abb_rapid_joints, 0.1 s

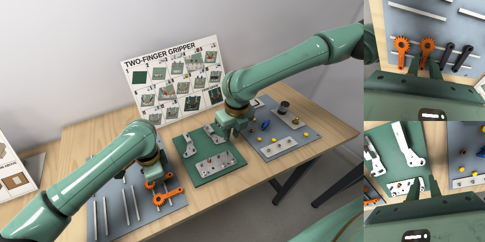R joints 115 24 -112 105 125 -85 103, 461 -81 74, 1 0 -100, -2 -100 -1, 24. L joints 84 47 -80 115 116 -113 13, 448 198 39, 1 0 -100, 100 -1 1, 24. Torso joints 285. Base. Camera 161 178 556, 67 -20 -72, -39 -92 -10
T_ROB_R: MoveAbsJ [115.2,23.9,-111.7,105.0,124.6,-84.9,102.6], vmax, fine, tool0;
T_ROB_R: g_MoveTo 23.7;
T_ROB_L: MoveAbsJ [83.6,47.4,-80.0,115.0,116.3,-113.0,12.8], vmax, fine, tool0;
T_ROB_L: g_MoveTo 24.2;
Set_torso [284.6];
Set_base [0.0,0.0,0.0];

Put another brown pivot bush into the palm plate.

T_ROB_R: MoveAbsJ [113.3,32.2,-113.2,105.9,121.6,-85.2,96.1], vmax, fine, tool0;
T_ROB_L: MoveAbsJ [83.6,47.3,-80.1,115.0,116.3,-113.0,12.8], vmax, fine, tool0;
Set_base [0.0,0.2,0.0];
